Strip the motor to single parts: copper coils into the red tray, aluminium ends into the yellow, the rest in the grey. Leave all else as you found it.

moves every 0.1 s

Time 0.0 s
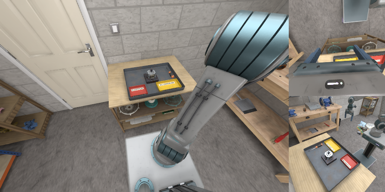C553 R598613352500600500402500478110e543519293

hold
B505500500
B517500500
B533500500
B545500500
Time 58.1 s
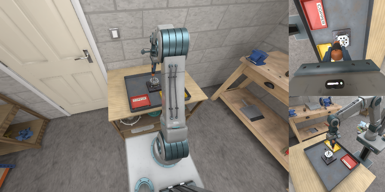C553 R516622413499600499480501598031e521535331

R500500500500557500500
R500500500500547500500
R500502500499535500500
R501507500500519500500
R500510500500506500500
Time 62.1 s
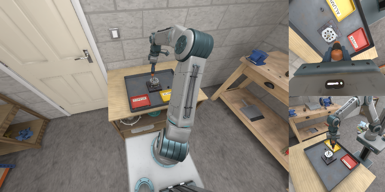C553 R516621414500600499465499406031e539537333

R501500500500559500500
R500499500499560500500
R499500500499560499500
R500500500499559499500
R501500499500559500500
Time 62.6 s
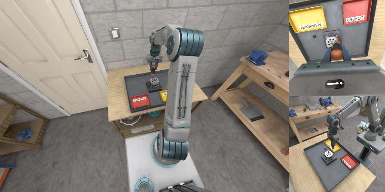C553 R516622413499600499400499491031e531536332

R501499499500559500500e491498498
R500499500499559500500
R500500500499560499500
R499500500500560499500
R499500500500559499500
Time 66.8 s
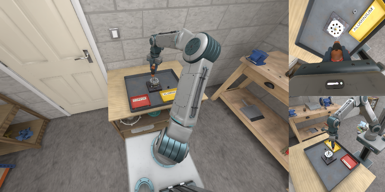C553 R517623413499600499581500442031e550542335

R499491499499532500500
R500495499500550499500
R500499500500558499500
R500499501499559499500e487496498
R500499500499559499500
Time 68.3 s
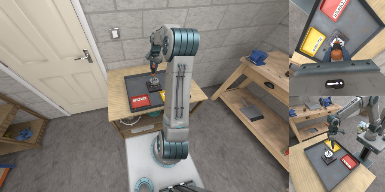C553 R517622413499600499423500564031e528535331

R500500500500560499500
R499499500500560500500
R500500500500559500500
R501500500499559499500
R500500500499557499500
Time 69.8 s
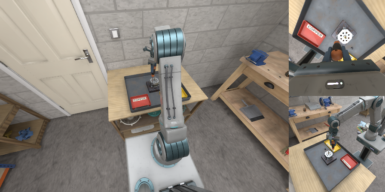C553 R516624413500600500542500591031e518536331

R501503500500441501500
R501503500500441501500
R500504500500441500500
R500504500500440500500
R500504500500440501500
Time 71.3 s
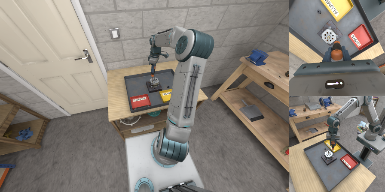C553 R517624414499600500474500403031e541538334

R500504500500440501500
R499504500500440500500
R499504500500440500500
R500504500500441501500e520511506
R501503500499446501500
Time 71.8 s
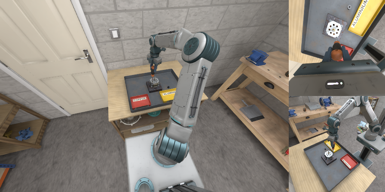C553 R516624414500600500574500433031e549541335

R501497500499472501500
R500491499499504500500
R500491499500533500500
R500496500500551500500
R500499500499557499500
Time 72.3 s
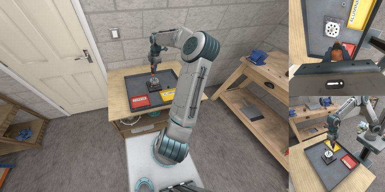C553 R517621413499600499541500409031e547540334

R501499500499559499500
R501499500500559499500
R501499500500559499500
R500499500499559499500
R500500499499560500500
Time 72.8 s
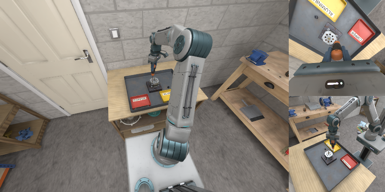C553 R517621413499600499436499423031e539537332

R500500499500560500500e490497497
R500500500500559499500
R500500500499559499500
R499500500499559500500
R500499499500559500500
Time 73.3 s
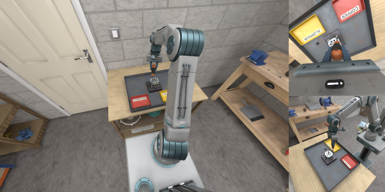C553 R517621413499600499403499524031e532536331

R500499499500559499500
R500500500499560499500
R500500501499560500500
R500500500500559500500
R500499500500559499500
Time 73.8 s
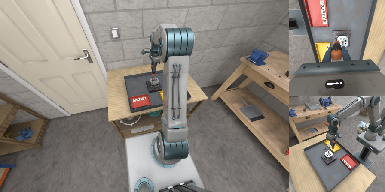C553 R516621413499600499480500598031e524535330

R500500500500559499500
R500501500499557499500e491500500
R500501500499548500500
R500502500500535500500
R499506500500519500500
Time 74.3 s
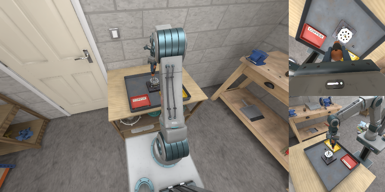C553 R516622413499600499558501581031e519536330

R500509500
R501507500
hold
hold
R500503500
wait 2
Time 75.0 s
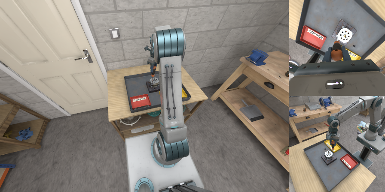C553 R516624414499600499563501578031e518536331

R500503500500475500500
R499503499500451500500
R500504499500442500500
R500503499500440501500
R501503500500440501500
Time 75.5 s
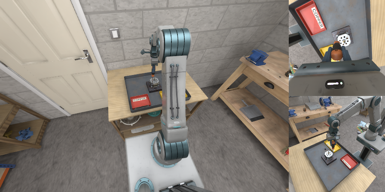C553 R516624413500600500489500599031e523536331

R501504500500440501500
R500504500500440501500
R500504500500440500500
R500504500500440500500
R500504500500441501500e518503503
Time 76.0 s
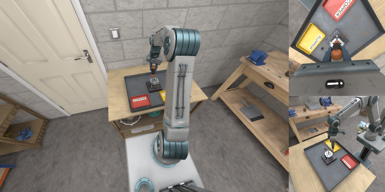C553 R517624413500600500406500534031e530536332

R501504500500441501500
R500504500500440501500
R500504500500440501500
R500504501500440501500
R500504501500440501500
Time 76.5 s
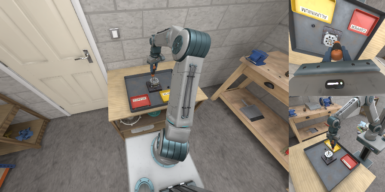C553 R517624414500600500427500431031e538537333

R499504500500440501500
R499504500500440500500
R499504500500440501500e519509505
R500504500499440501500e520510506
R500504500499440501500e519510506
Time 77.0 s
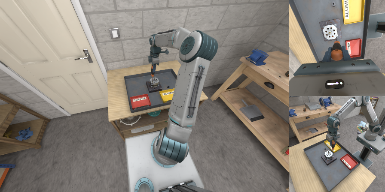C553 R516624414500600500529500404031e546540335

R499504499500441501500
R500503499500446501500
R500497500499472501500
R500492500499504501500
R500491499499532500500
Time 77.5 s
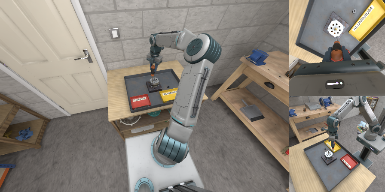C553 R516622413499600499579500439031e551543335

R500495499500551499500
R500499501500558499500
R501499500499559499500
R501499500499559500500
R500500500500559500500
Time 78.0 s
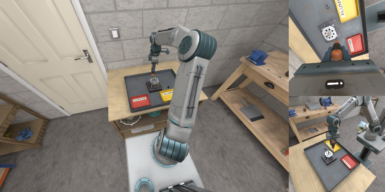C553 R517621414499600499498499400031e543539333

R500500500500559499500e488496497
R500499499499559499500
R501500499499559499500
R500499500500560499500
R500499500500560500500
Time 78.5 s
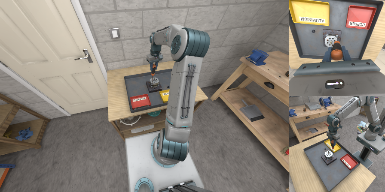C553 R517621413500600499405499469031e535536332

R500500499500559500500
R500500499499559500500
R499500500499559500500
R499500500499559499500
R500500500500560499500
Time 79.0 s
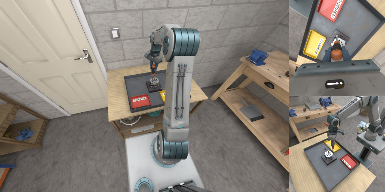C553 R516621413499600499431500572031e527535331

R500499500500560499500e490499498
R500499500500559500500
R500500500500559500500
R499500500499557500500
R500501500499547500500
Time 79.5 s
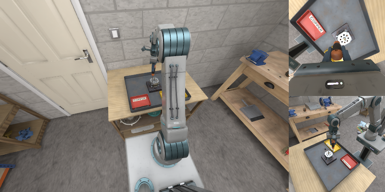C553 R516621413499600499534501594031e521535330

R501503500500535499500
R500506500500519499500
R499509500500506500500
R500507500
hold
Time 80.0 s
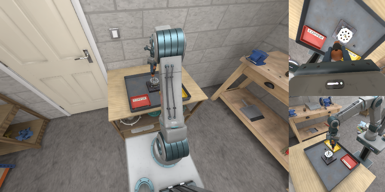C553 R516624413499600499563501578031e518536331

R500503500500500500500
hold
hold
hold
R500503499500476500500
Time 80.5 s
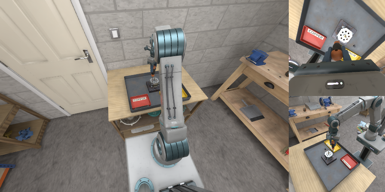C553 R516624414499600499560501580031e518536331

R500503499500453500500
R501503499500445501500
R501503500500444501500
R500504500500443500500
R500504500500443500500e516500502
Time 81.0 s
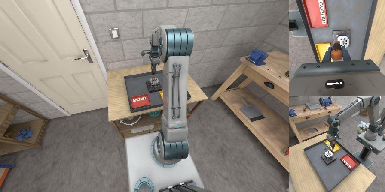C553 R516624413500600499462500593031e524536331

R501504500500444501500
R501504500500444501500
R501504500500443501500
R500504500500443501500
R500504500500443501500
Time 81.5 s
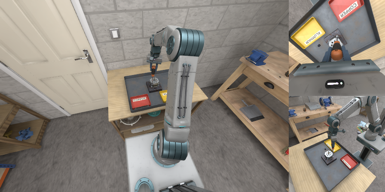C553 R517624413500600500401500514031e532536332

R500504500500443501500
R500504500500444501500
R500504500500444501500
R500504501500443501500e517507504
R499504501500443501500e518508505
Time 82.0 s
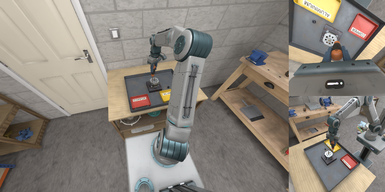C553 R517623414500600500439500421031e539537333

R499504500500443501500e517507505
R499504500500443501500
R499504500500444501500
R499503500500449501500
R500497500500474501500
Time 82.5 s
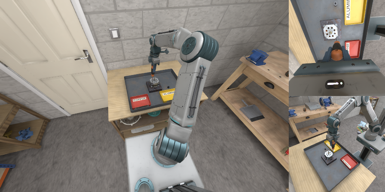C553 R517623414500600500525500403031e546540335

R500491500499504501500
R500486500499531500500
R500487500500548499500
R500491502500555499500
R499495505499556499500
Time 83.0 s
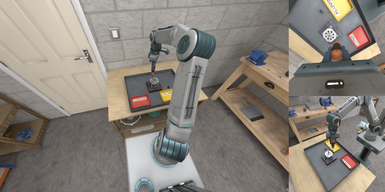C553 R517618414499600500458499409031e542538333

R498498509499557500500
R497499511500557500500e489504507
R497500514500556499500
R497500516499556499500
R495500517500556500500
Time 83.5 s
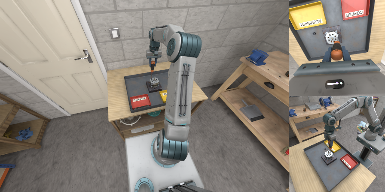C553 R515618421500600499401499483031e534541337

R495500517500557500500
R496499515500557500500
R496501513500556500500
R497501510500556499500
R498501507499556499500
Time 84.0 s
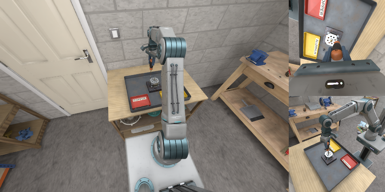C553 R513618429499600499446500584031e525546343

R499502505500557500500
R499504503500557500500
R499506501500556500500e492502502
R499508501500554499500
R500508500500544499500
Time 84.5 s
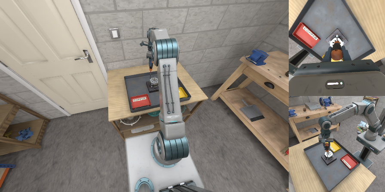C553 R512621430499600499538501593031e519548344

R500506500500531500500
R500508500500516500500
R501510500500505500500
R500507500
R500505500500500500500
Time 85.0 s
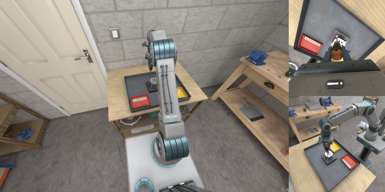C553 R512624430499600500563501578031e517549344

hold
hold
R500505500500475500500
R500505500500450500500
R501505500500441501500
R501505500500441501500
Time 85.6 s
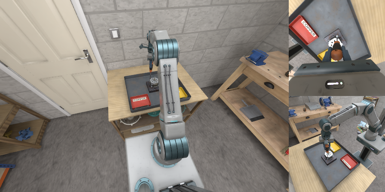C553 R512624430499600500511500599031e521548345

R500505499500441500500
R500505500500440500500
R501504500500440501500
R501504500499440501500
R500504500500440501500e517504504
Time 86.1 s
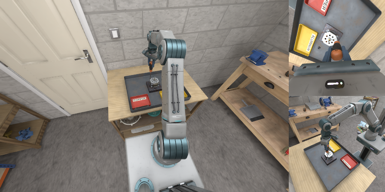C553 R513624430499600500416500554031e527548345

R500504500500440500500
R501504500500440501500
R501504500499440501500
R500504500499440501500
R500504500500440500500
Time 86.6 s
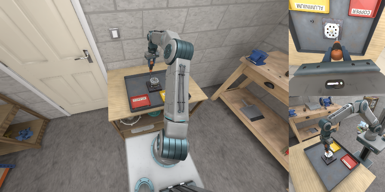C553 R513624430499600500414500449031e534550346

R500504500500440500500
R500504500499440501500
R500504501499441501500e515510506
R500504500499441501500e515510506
R500504500500440501500e514509505
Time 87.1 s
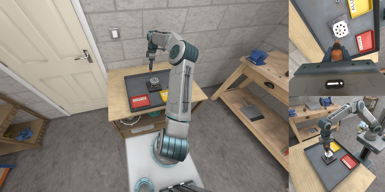C553 R513624431500600500507500400031e541553348

R499504499500440501500e512508505
R499504500500440500500e512509505
R499503500499445500500
R501497500499473501500
R501492499499505501500
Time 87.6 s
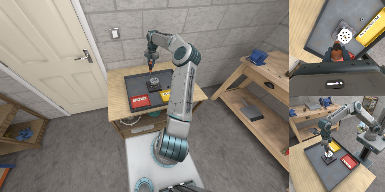C553 R512624430500600500583500444031e546557349

R500491499500532500500
R500495500500550499500
R501498500499558499500
R501499500499559500500
R501500500500559500500
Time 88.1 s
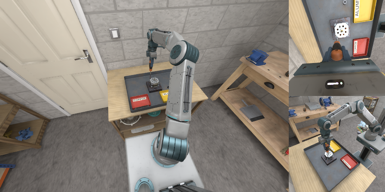C553 R513622430499600499509499400031e540553347

R501500499500559499500
R501500499499559499500
R499499499499559500500e491497498
R500500499499560500500
R500500499499560499500
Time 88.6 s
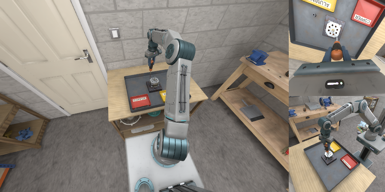C553 R513622430499600499414499449031e535550346

R499499500500559499500
R499499500500559499500
R500500499499559500500
R500500499499559500500
R500500500500560499500
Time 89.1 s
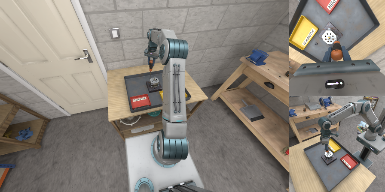C553 R513622430499600499416500555031e527548345

R499499500500560499500e490498498
R499499500500559500500
R500500500500559500500
R500500500499559499500
R500500501499557499500
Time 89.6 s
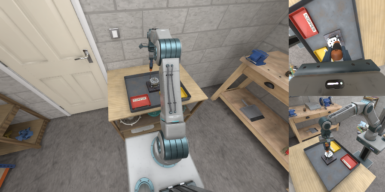C553 R512622430499600499513501599031e521548344

R500501501500548500500
R500502500500535500500
R500506500500519500500
R500509500
R500507500
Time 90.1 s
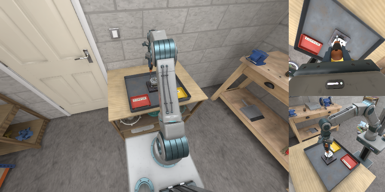C553 R512624430499600499563501578031e518549344

R500503499500500500500
hold
hold
R500504500500475500500
R500504500500450500500
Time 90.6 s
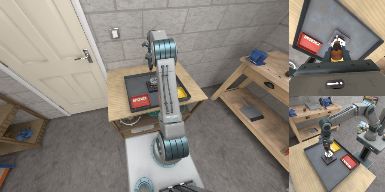C553 R512624430499600500552500586031e518548344

R500504499500441500500
R500504499500441500500e516500502
R501504499500440501500
R501504500499440501500
R501504500499440501500
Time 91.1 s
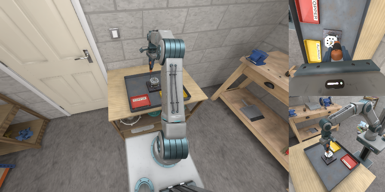C553 R512624430499600500447500585031e525548345

R500504500500440500500
R501504500500440501500
R501504500499440501500
R501504500499440501500
R500504500500440500500
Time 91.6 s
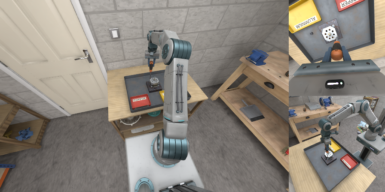C553 R513624430499600500400499491031e532549346

R500504500500441500500
R500504500499441501500e516508505
R500504501499440501500e516509506
R500504500499440501500e514508505
R500504500500440501500e513507504
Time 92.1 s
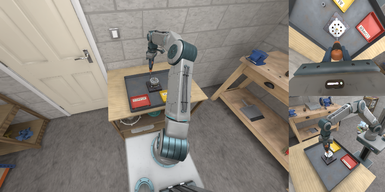C553 R513624430500600500463500407031e539552347

R500504500500440501500e513508504
R500504500499440501500e513510505
R499504500499440500500e512510505
R499504500500440500500
R500503499500446501500
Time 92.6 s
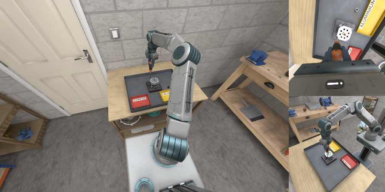C553 R512624431500600500559500419031e545556349

R500498500499473501500
R500492500499504500500
R500491499499532500500
R501495499500550500500
R501498500500558499500
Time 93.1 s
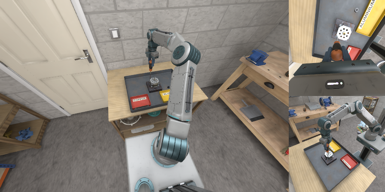C553 R513622430499600499552500414031e543554348

R501499500499559499500
R500499500499559500500
R501500500500559500500e493495497
R501500499500559499500
R501500498499560499500
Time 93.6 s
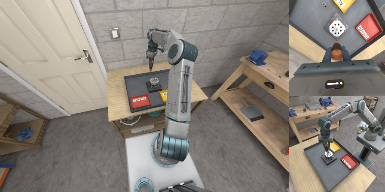C553 R513622430499600500445499416031e538551346

R499499499499560500500
R500500499499559500500
R500500499499559499500
R499499499500559499500
R499499500500559499500
